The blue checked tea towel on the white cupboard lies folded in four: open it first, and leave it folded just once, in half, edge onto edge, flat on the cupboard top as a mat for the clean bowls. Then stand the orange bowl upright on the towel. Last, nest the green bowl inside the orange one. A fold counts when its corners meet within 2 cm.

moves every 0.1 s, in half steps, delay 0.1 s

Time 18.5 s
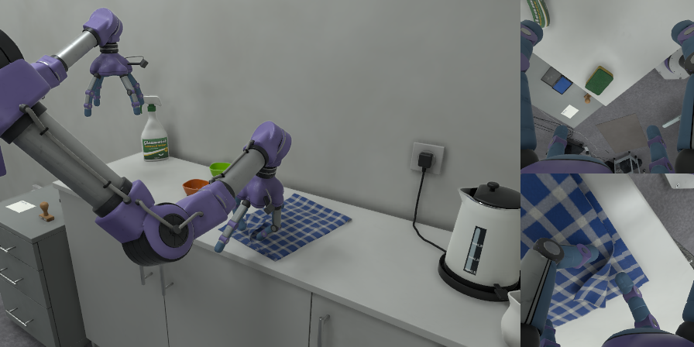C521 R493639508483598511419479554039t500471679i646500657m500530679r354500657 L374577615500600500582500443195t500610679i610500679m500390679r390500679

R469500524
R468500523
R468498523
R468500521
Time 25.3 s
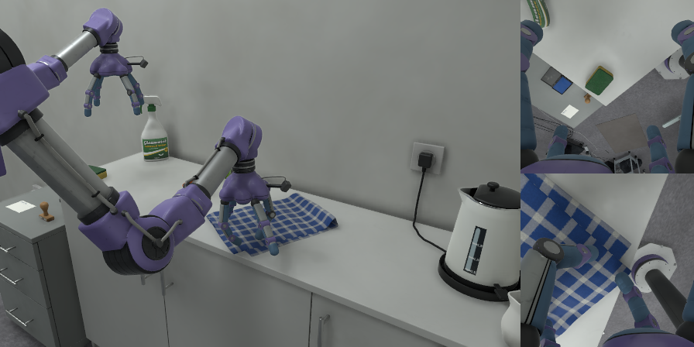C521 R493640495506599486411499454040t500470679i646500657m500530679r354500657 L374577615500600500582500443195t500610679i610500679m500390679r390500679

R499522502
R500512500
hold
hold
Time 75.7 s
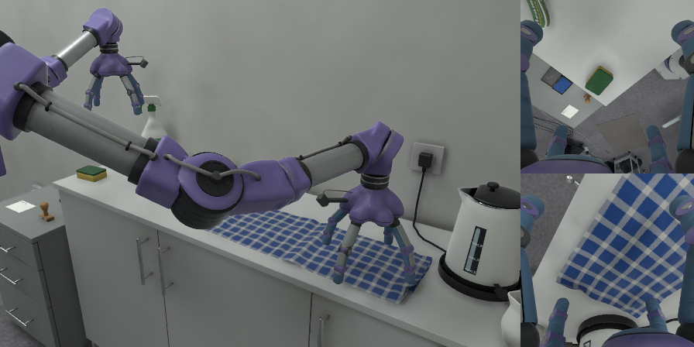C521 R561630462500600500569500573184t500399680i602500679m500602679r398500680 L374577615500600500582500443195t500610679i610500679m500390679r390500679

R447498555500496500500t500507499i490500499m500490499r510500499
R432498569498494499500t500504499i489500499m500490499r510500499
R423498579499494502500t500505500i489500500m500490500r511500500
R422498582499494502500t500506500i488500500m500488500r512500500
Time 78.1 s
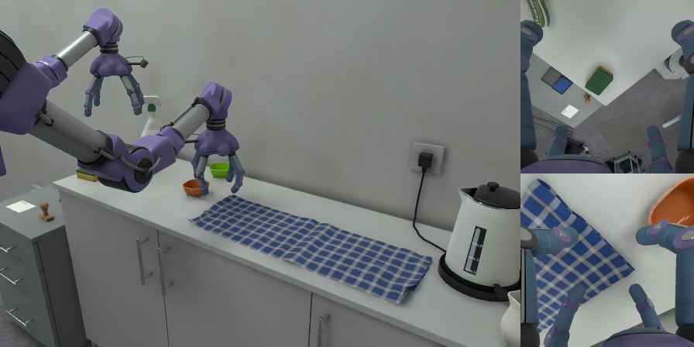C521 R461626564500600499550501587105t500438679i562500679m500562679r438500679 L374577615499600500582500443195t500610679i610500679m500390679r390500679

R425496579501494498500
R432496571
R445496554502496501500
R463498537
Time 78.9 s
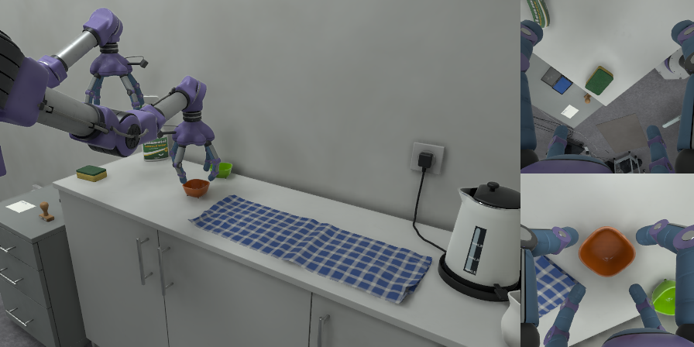C521 R446626579500600500547500588105t500438679i562500679m500562679r437500679 L374577615500600500582500443195t500610679i610500679m500390679r390500679

R500514500
R500526500t500504500i495500500m500495500r505500500
R501536498
R501538498t500504500i495500500m500495500r505500500
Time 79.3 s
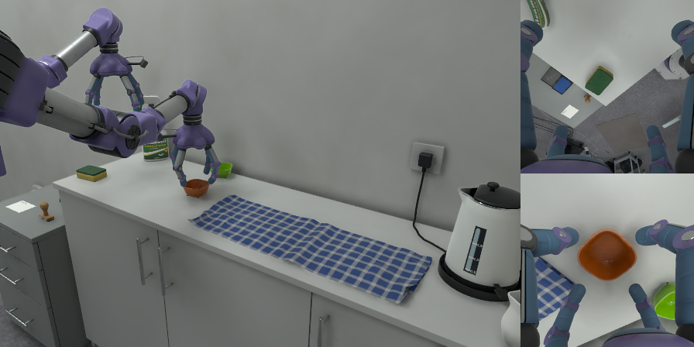C521 R446630579500600500547500588099t500441679i559500679m500560679r440500679 L374577615500600500582500443195t500610679i610500679m500390679r390500679

R501538498t500504500i495500500m500495500r505500500
R500532500t500504500m500496500r504500500
R500518500i495500499m500495499r505500499
R500506500t500502500i499500500m500498500r502500500
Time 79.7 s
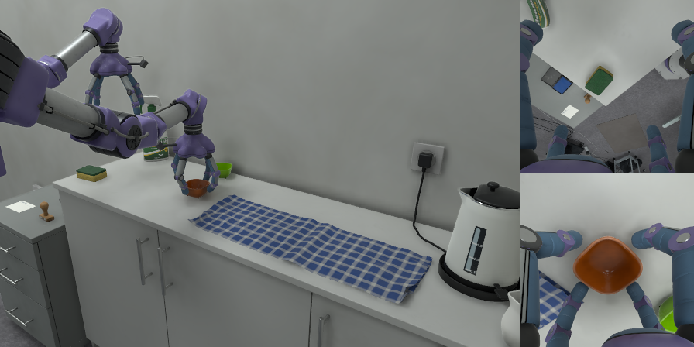C521 R446637579500600500547500588089t500445679i554500679m500554679r446500679 L374577615500600500582500443195t500610679i610500679m500390679r390500679

Rt500503500i495500499m500495499r505500499
Rt500504500i496500500m500496500r504500500
Rt500504500i495500500m500495500r505500500
Rt500504500i496500500m500496500r504500500
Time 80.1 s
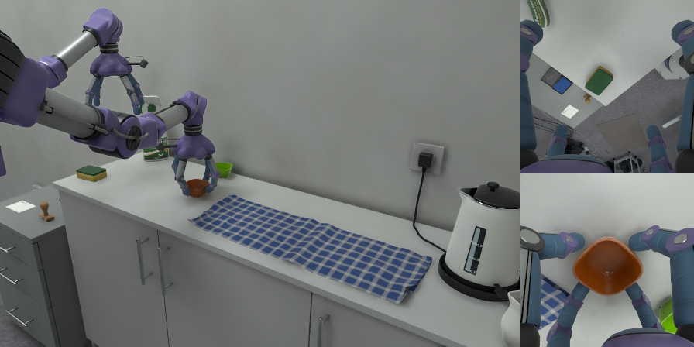C521 R446637579500600500547500588080t500449679i549500679m500550679r450500679 L374577615500600500582500443195t500610679i610500679m500390679r390500679

Rt500504500i496500500m500496500r504500500
Rt500504500i496500500m500495500r504500500
Rt500504500i501500500m500501500r499500500
Rt500502499i496500499m500496499r504500499
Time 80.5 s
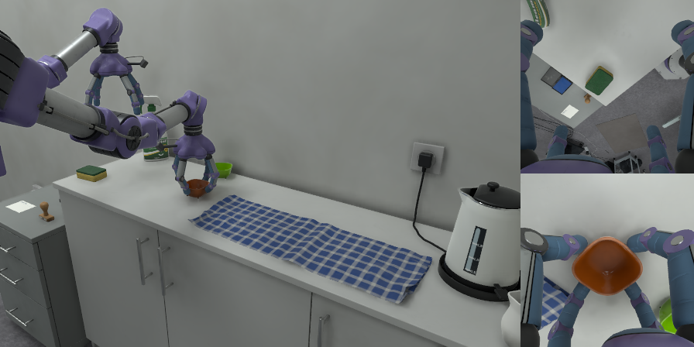C521 R446637579500600500547500588076t500453679i549500679m500549679r451500679 L374577615500600500582500443195t500610679i610500679m500390679r390500679

Rt500504498i492500497m500491497r508500497
Rt500507498i487500496m500486496r513500496
Rt500507498
Rm500489497r511500497
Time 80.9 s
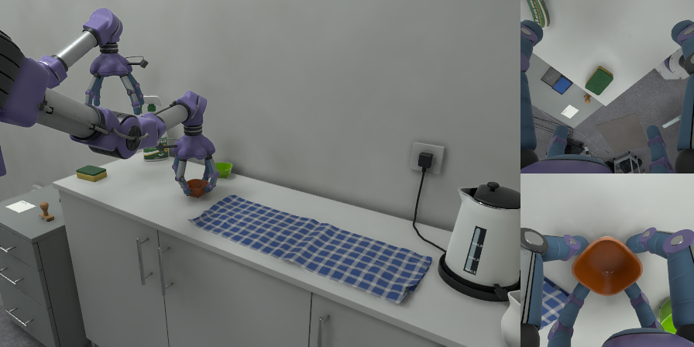C521 R446637579500600500547500588074t500453678i547500678m500547678r453500678 L374577615500600500582500443195t500610679i610500679m500390679r390500679

hold
hold
R500486500
R500470500
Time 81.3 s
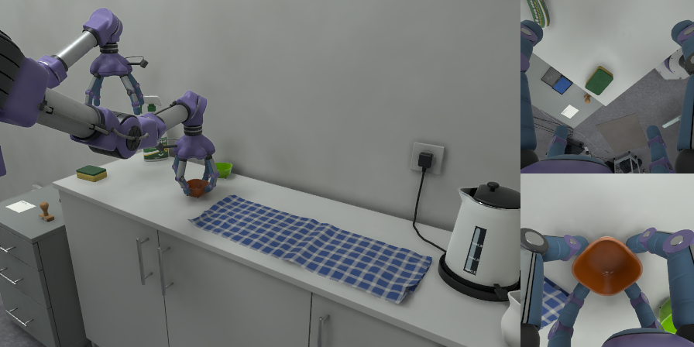C521 R446636579500600500547500588074t500453678i547500678m500547678r453500678 L374577615500600500582500443195t500610679i610500679m500390679r390500679

R500452500
R500446500
R500450500
R500462500
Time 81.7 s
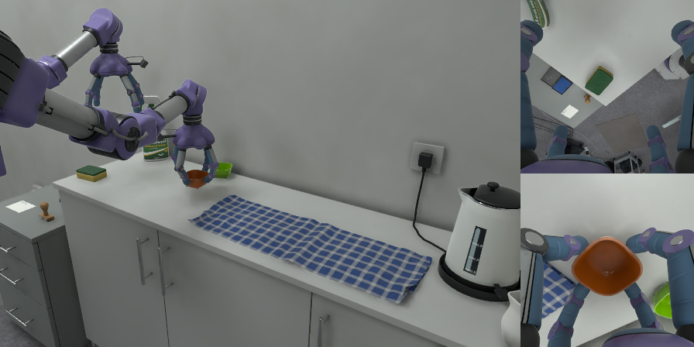C521 R446626579500600500547500588074t500453678i547500678m500547678r453500678 L374577615500600500582500443195t500610679i610500679m500390679r390500679

R502478501
R500492500
hold
hold
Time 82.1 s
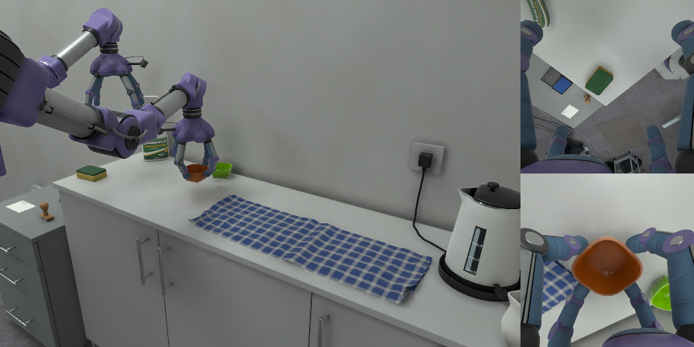C521 R446623579500600500547500588074t500453678i547500678m500547678r453500678 L374577615500600500582500443195t500610679i610500679m500390679r390500679

hold
R515500486
R530500470500502500500
R554502450500504500500
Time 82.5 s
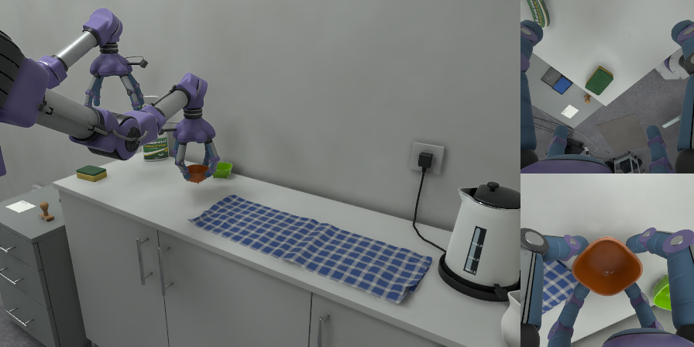C521 R451623575500600500548500588074t500453678i547500678m500547678r453500678 L374577615500600500582500443195t500610679i610500679m500390679r390500679

R567502435500504500500
R578502424500504500500
R581502421498506499500
R581502421498506499500
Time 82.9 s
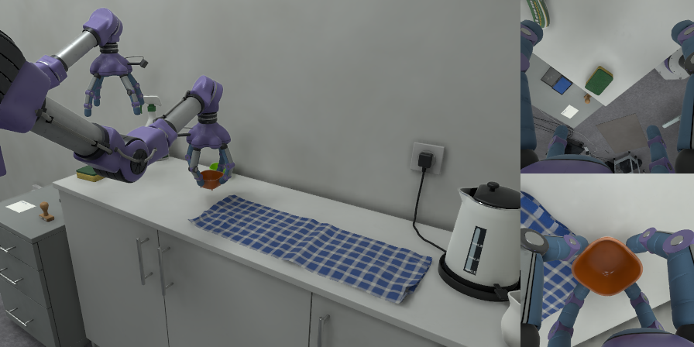C521 R467623559500600500551499586074t500453678i547500678m500547678r453500678 L374577615500600500582500443195t500610679i610500679m500390679r390500679

R581502421497506501500
R582502419499506502500
R582502419
R582502419498504499500
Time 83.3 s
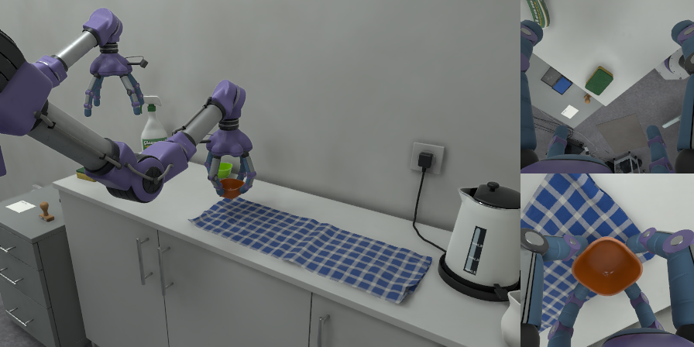C521 R484624542500600501554500584074t500453678i547500678m500547678r453500678 L374577615500600500582500443195t500610679i610500679m500390679r390500679

R581502421498506499500
R578510426500506500500
R567522433500504500500
R542540459
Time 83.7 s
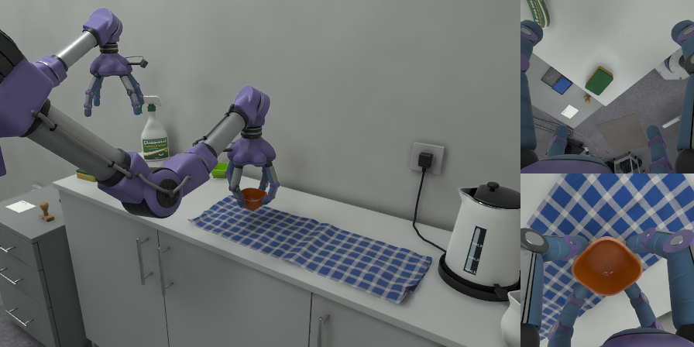C521 R499627527500600500557500582074t500453678i547500678m500547678r453500678 L374577615500600500582500443195t500610679i610500679m500390679r390500679

R518554483498502499500
R503552497
R500538500
R500518500
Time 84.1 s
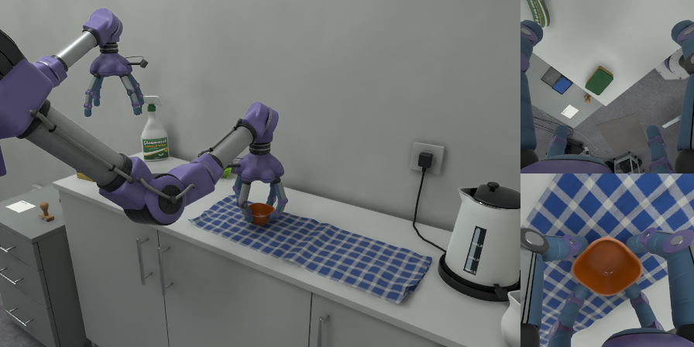C521 R500636526500600500557500582074t500453678i547500678m500547678r453500678 L374577615500600500582500443195t500610679i610500679m500390679r390500679

hold
hold
hold
Rt500504499i495500499m500495499r505501499
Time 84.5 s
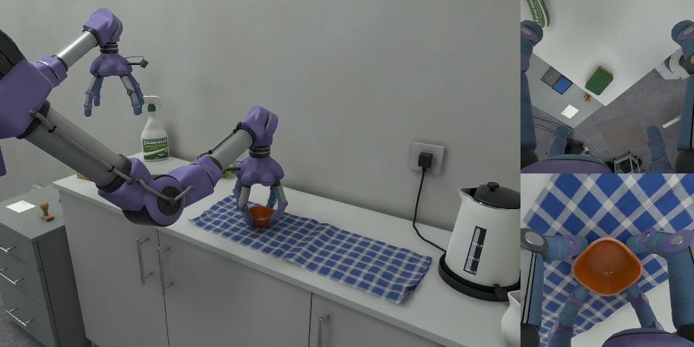C521 R500636526500600500557500582074t500453678i547500678m500547678r453500678 L374577615500600500582500443195t500610679i610500679m500390679r390500679

Rt500501500i499500500m500499500r501500500
Rt500498500i502500500m500502500r498500500
Rt500496500i504500500m500504500r496500500
Rt500489500i511500500m500511500r489500500
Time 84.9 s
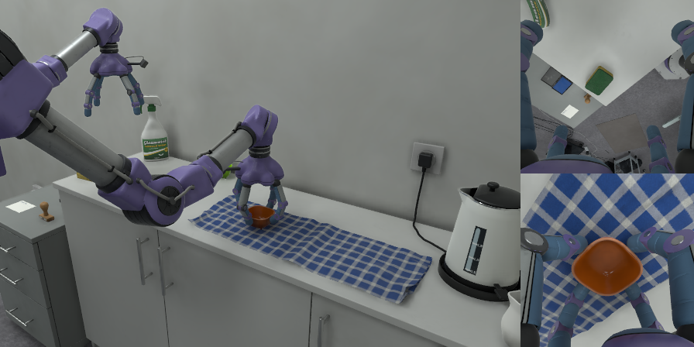C521 R500636526500600500557500582080t500450678i550500678m500550679r450500678 L374577615500600500582500443195t500610679i610500679m500390679r390500679

Rt500488500i513500500m500513500r487500500
Ri509500500m500510500r491500500
hold
Rm500501500
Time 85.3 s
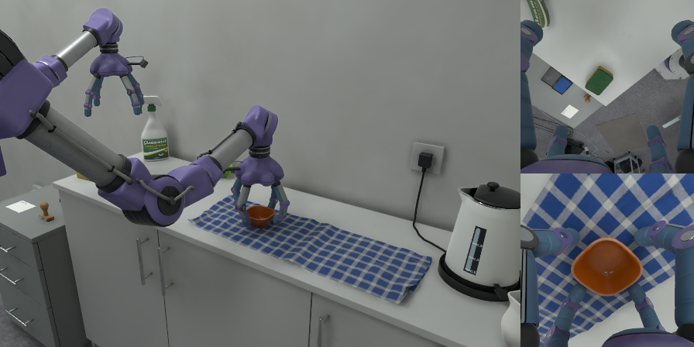C521 R500636526500600500557500582102t500439679i560500678m500561679r440500679 L374577615500600500582500443195t500610679i610500679m500390679r390500679

hold
hold
hold
R500482500t500488500i513500500m500512500r487500500
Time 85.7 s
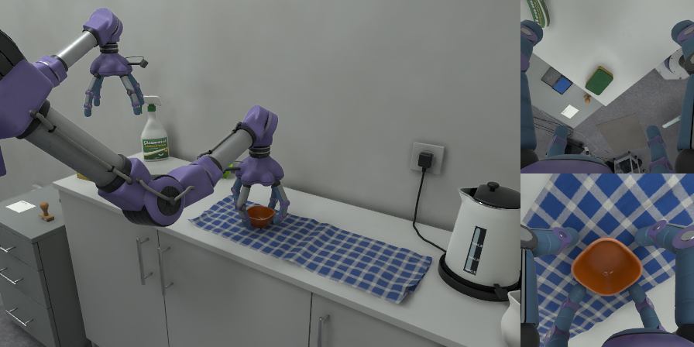C521 R500636526500600500557500582103t500439679i560500678m500561679r439500679 L374577615500600500582500443195t500610679i610500679m500390679r390500679

R499462502t500476500i525500500m500524500r475500500
R493440510500498500500t500468500i535500500m500535500r465500500
R483436522t500462500i538500500m500539500r462500500
R460454546500494500500t500476500i528500499r472500499
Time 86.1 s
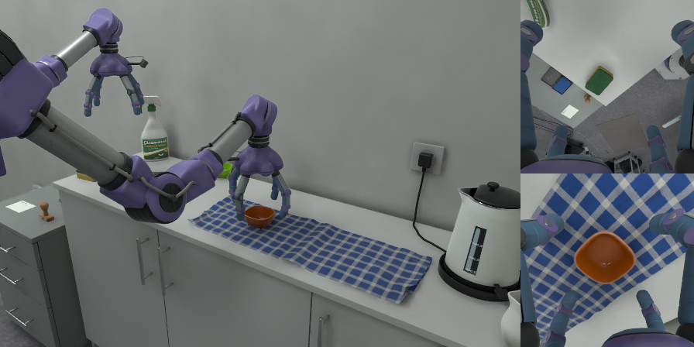C521 R498624529501600500556500583183t500398680i601500680m500601680r399500680 L374577615500600500582500443195t500610679i610500679m500390679r390500679

R440482569499490502500t500488500i515500499m500515499r485500499
R429500585499488502500t500495500
R429504587500490500500
R427506584501490498500t500497499
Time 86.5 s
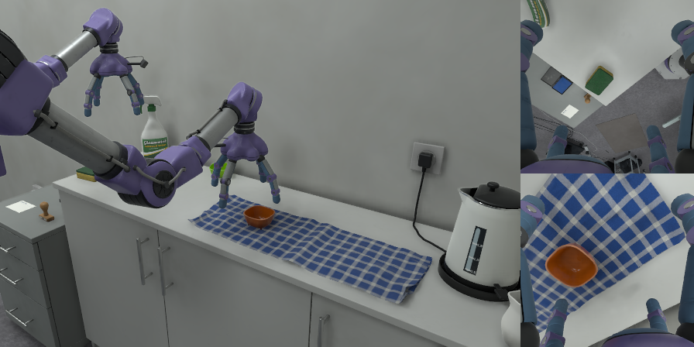C521 R483624546500600500550500587195t500389679i610500678m500610679r390500679 L374577615499600500582500443195t500610679i610500679m500390679r390500679

R427506584501488498500t500501500
R427506584500488500500t500501500
R429504585502488501500
R433504580503490499500
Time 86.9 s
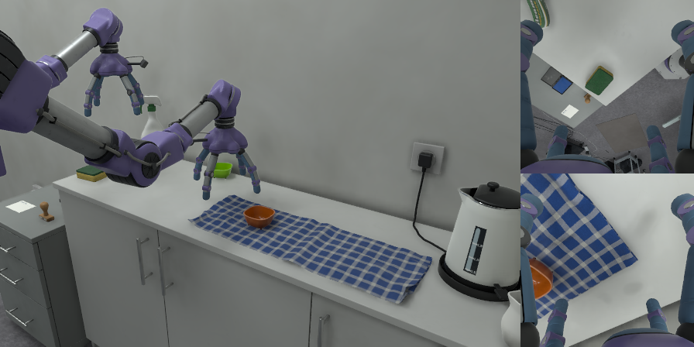C521 R470625562500600499543501590195t500390679i609500679m500610679r390500679 L374577615499600500582500443195t500610679i610500679m500390679r390500679

R437504574503490499500
R444504566502492501500
R450502560502492501500
R457502549502494501500
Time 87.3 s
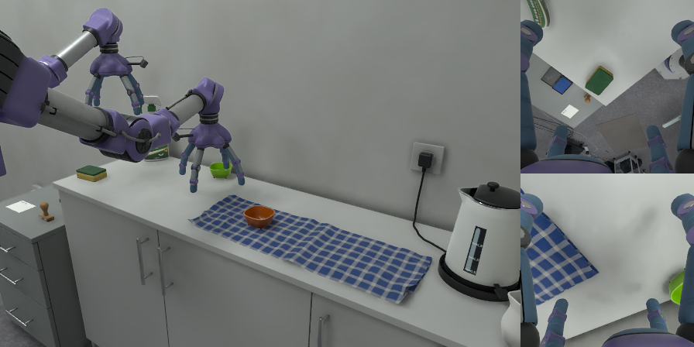C521 R458626576500600499537501593195t500390679i609500679m500610679r390500679 L374577615500600500582500443195t500610679i610500679m500390679r390500679

R463502543503496499500
R472504537503496499500
R476502530503496499500
R486500519
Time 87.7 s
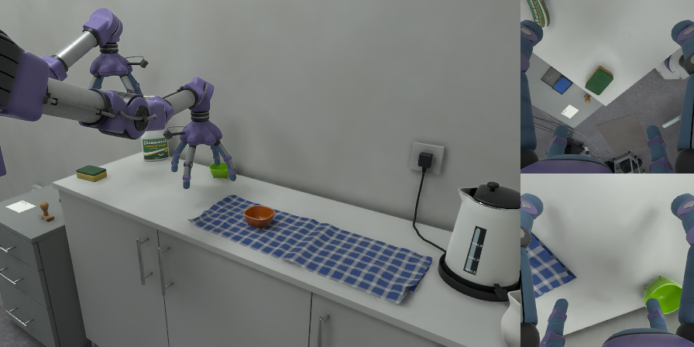C521 R451627584501600500534500594195t500390679i609500679m500610679r390500679 L374577615500600500582500443195t500610679i610500679m500390679r390500679

hold
R500500500502500501500
hold
hold
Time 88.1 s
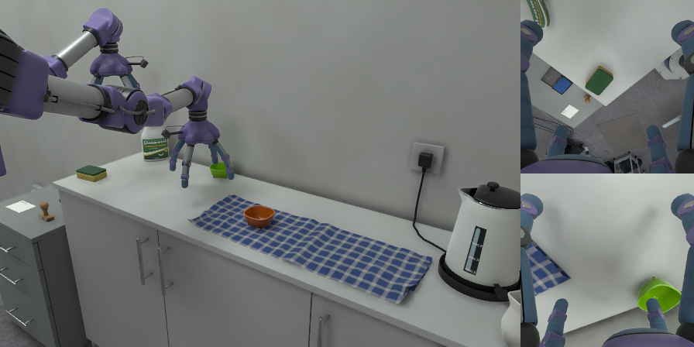C521 R450627585501600501534499594195t500390679i609500679m500610679r390500679 L374577615500600500582500443195t500610679i610500679m500390679r390500679

R502500501
hold
hold
Rt500498499i502500500m500502499r498500500
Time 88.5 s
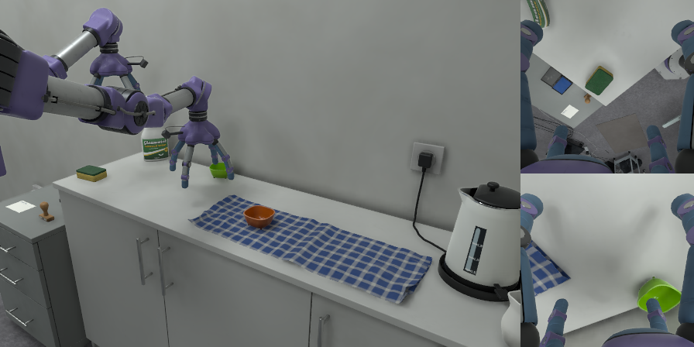C521 R450627585501600501534499594195t500390679i609500679m500610679r390500679 L374577615500600500582500443195t500610679i610500679m500390679r390500679

Rt500491495i509500496m500509496r491500496
Rt500480488i519500490m500519490r481500490
Rt500477483i524500485m500524485r476500485
Rt500481484i521500486m500521486r479500486
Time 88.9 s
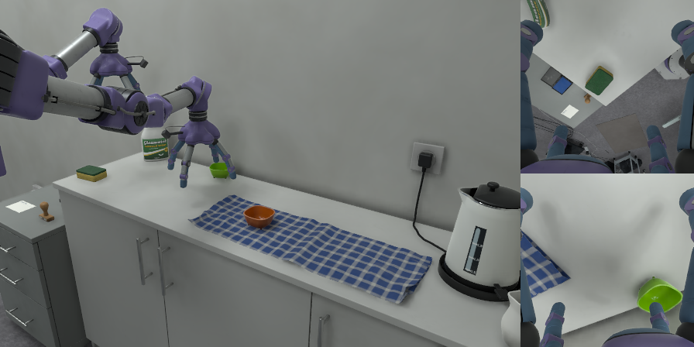C521 R450627585500600501534499594195t500372668i625500671m500625671r374500671 L374577615500600500582500443195t500610679i610500679m500390679r390500679

Rt500489490
Rt500497497
Rt500500499
Rt500501500
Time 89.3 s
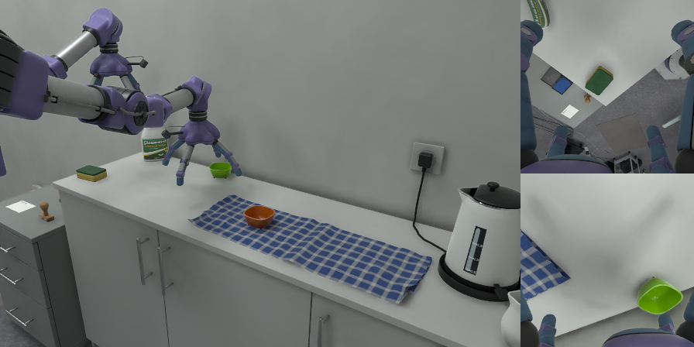C521 R450627585500600501534499594195t500363659i638500662m500638662r362500662 L374577615500600500582500443195t500610679i610500679m500390679r390500679

R500508500
R500520500
R501534498
R501542498
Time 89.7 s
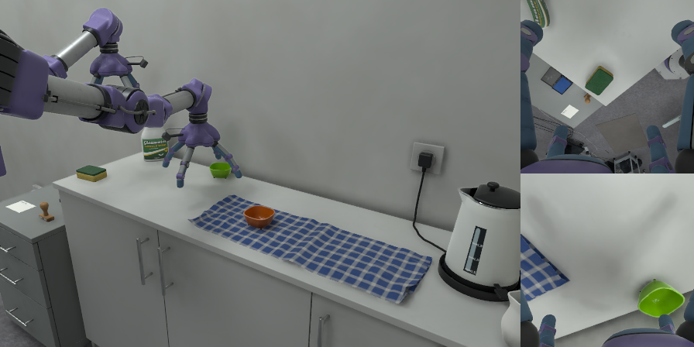C521 R450632585500600501534499594195t500363659i638500662m500638662r362500662 L374577615500600500582500443195t500610679i610500679m500390679r390500679

R499544497502500501500
R501542498504500499500
R499544496505500497500
R501540498505500497500
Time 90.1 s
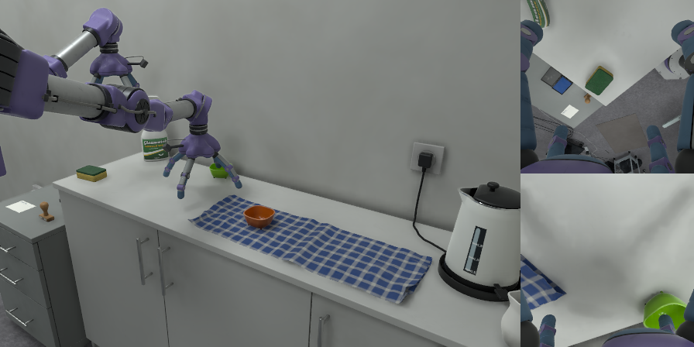C521 R451640584501600503534497594195t500363659i638500662m500638662r362500662 L374577615500600500582500443195t500610679i610500679m500390679r390500679

R496526492502500501500
R493508481497500501500
R490498472493500502500
R489494467
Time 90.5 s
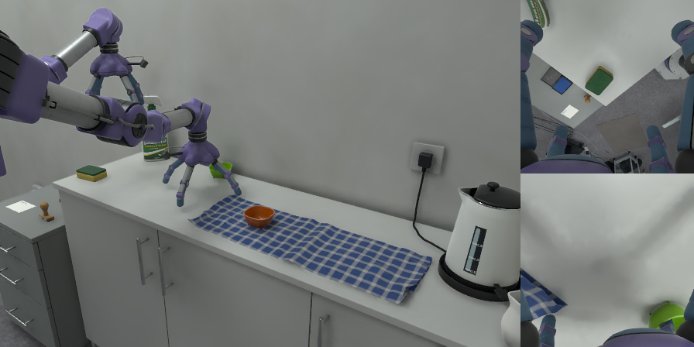C521 R449642581500600502534498594195t500363659i638500662m500639661r362500662 L374577615500600500582500443195t500610679i610500679m500390679r390500679

R490496465496500501500
R489500463
R488500465
R487502460
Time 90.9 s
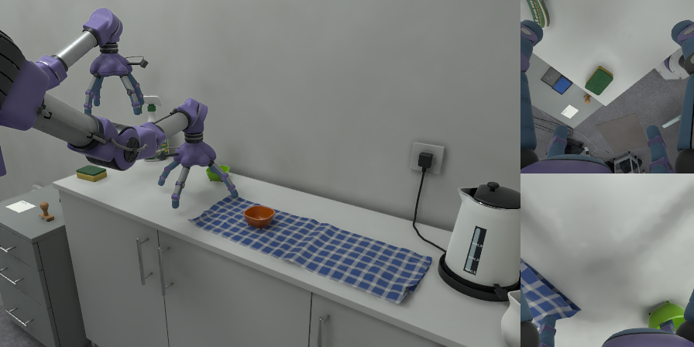C521 R447642572500600501534499594195t500363659i638500662m500639661r362500662 L374577615500600500582500443195t500610679i610500679m500390679r390500679

R485502455
R484502451
R483500448t500512511i487500508r513500508
R479500445
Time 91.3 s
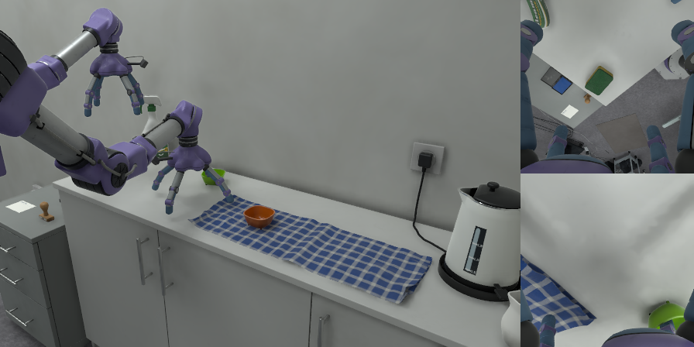C521 R444642563500600501534499594195t500365661i636500663m500639661r364500663 L374577615500600500582500443195t500610679i610500679m500390679r390500679

R479498441t500511509i488500507m500499500r512500507
R480496437497500503500t500512508i491500505r508500504
R481492440496500507500t500510506i486500509r515500509
R483492442496500511500t500508505i487500508r513500508
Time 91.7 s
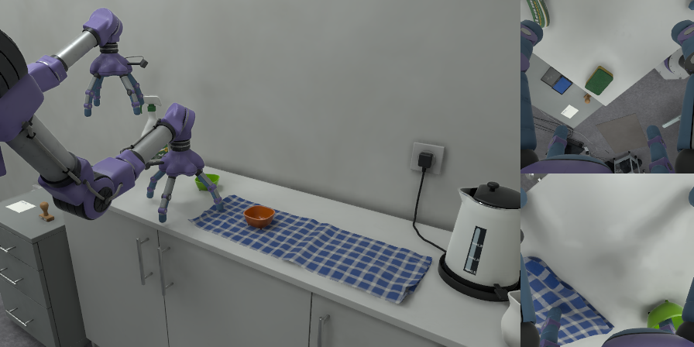C521 R439641550498600500534500594195t500382674i621500672m500636663r378500671 L374577615500600500582500443195t500610679i610500679m500390679r390500679

R489476461497500510500t500507504i488500507r511500507
R499452489t500507504i487500503r511500504
R506438521499498497500t500506503i488500501m500502499r511500502
R512446542500498492500t500506502i487500501r511500501
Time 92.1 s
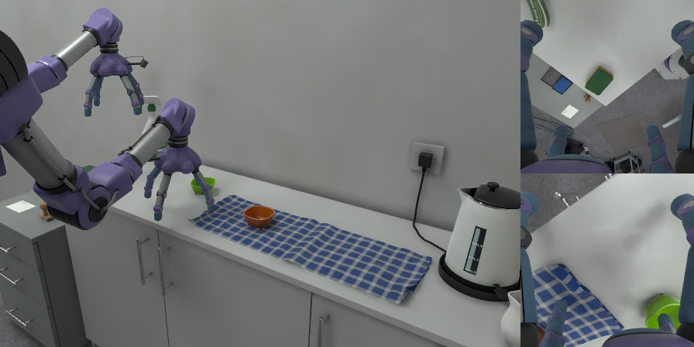C521 R439631548496600500533501594195t500390679i602500679m500637662r396500679 L374577615500600500582500443195t500610679i610500679m500390679r390500679

R517462553500496492500t500505500i488500500r512500500
R523478562500494494500t500504500i488500500r511500500
R523488566501494498500t500503500i489500500r511500500
R523490566501494498500t500502500i488500500r511500500
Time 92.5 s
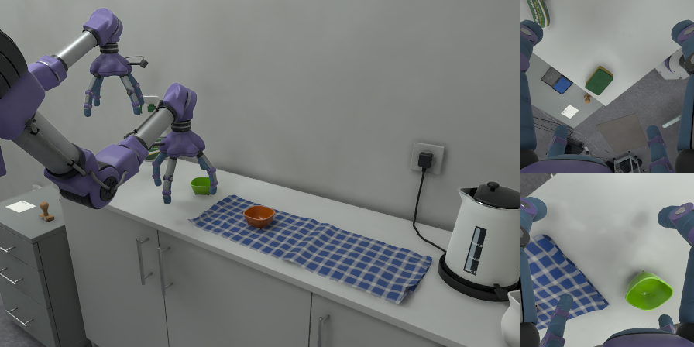C521 R443627561499600499529501596195t500396679i588500679m500638662r409500679 L374577615500600500582500443195t500610679i610500679m500390679r390500679

R523490562503494499500t500503500i488500500r512500500
R521492559503494499500t500508500i488500500r512500500
R521494555t500509500i488500500r512500500
R517492552502496501500t500508500i488500500r512500500
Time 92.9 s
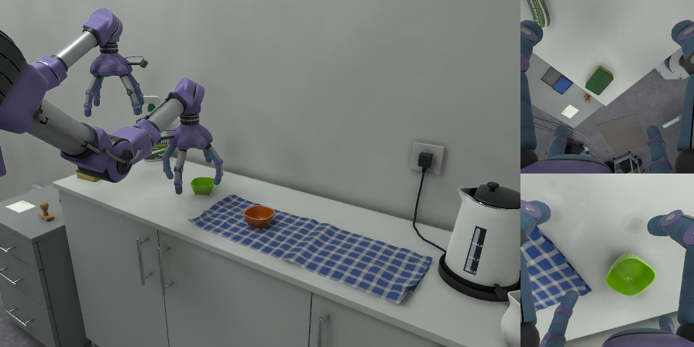C521 R447625571500600499526501596195t500403679i576500679m500638662r422500679 L374577615500600500582500443195t500610679i610500679m500390679r390500679

R515494545502496501500t500506500i488500500r512500500
R514494542503496499500t500506500i495500500r512500500
R511496531503496499500t500506500i495500500r505500500
Rt500506500r505500500
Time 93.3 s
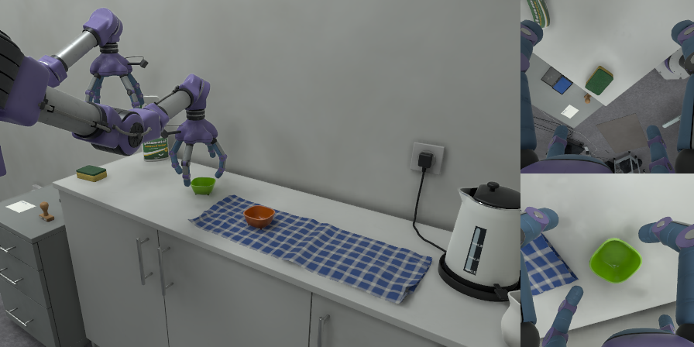C521 R450624580500600499523501597195t500411679i566500679m500638662r435500679 L374578615500600500582500443195t500610679i610500679m500390679r390500679

R503500503t500507500r502500500
Rt500507500
Rt500507500
Rt500506500
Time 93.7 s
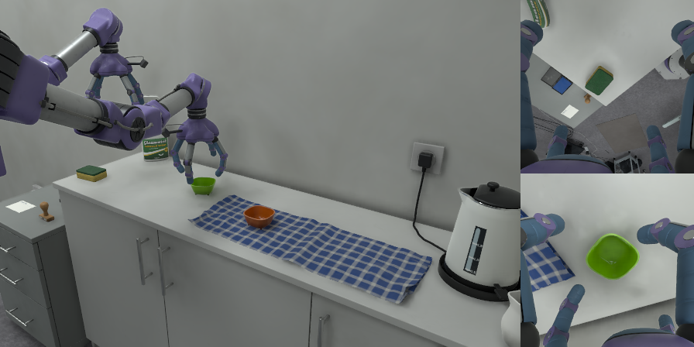C521 R450624580500600500523500597195t500420679i564500679m500638662r436500679 L374577615500600500582500443195t500610679i610500679m500390679r390500679

R501504504500498500500t500505500i502500500r498500500
R505510512500492500500t500504500
R508516515500486500500t500503500
R510518516502484501500t500503500
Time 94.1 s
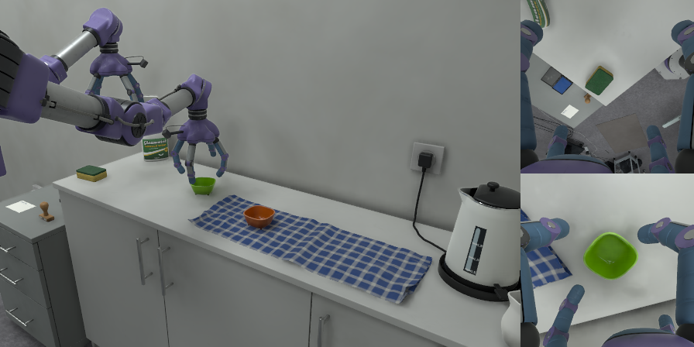C521 R451626582500600500518500598193t500425679i565500679m500638662r435500679 L374577615500600500582500443195t500610679i610500679m500390679r390500679

R507512513503488499500r499500500
R502504507503494499500t500491500i499500500m500499501r501500500
Rt500497500i489500498m500490506r511500498
Rt500495500i501500500m500494503r499500500
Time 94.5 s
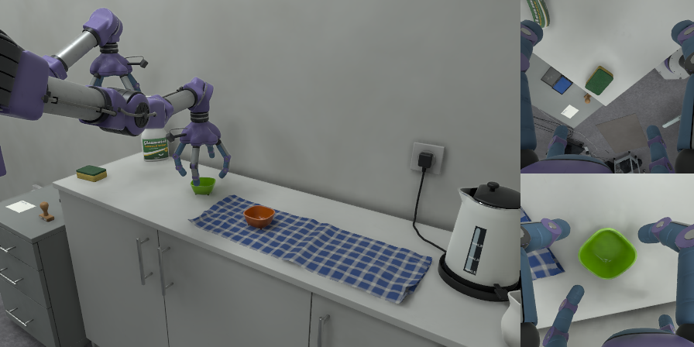C521 R452627584501600501512499599192t500422679i561500678m500633665r439500678 L374577615500600500582500443195t500610679i610500679m500390679r390500679

Rt500506500m500488507
Rm500490506
Rt500503500i505500501m500491506r495500501
Rt500491502i514500502m500492505r486500502
